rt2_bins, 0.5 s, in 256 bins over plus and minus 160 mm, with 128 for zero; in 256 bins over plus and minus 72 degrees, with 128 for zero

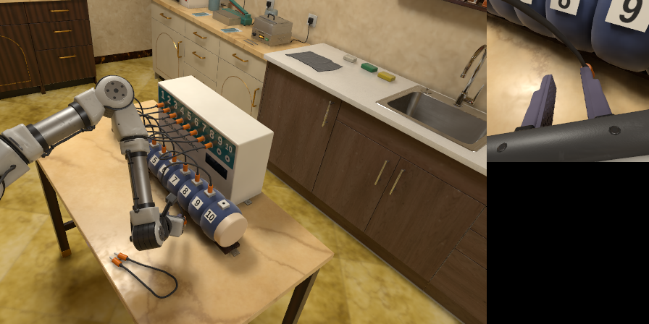R 678 -81 877, 65 54 -54, 65 -76 1, 29. Base. Camera 267 -742 1687, 58 56 -59, 75 -64 13

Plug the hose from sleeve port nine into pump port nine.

0 147 125 106 118 120 115 187 128 128 128
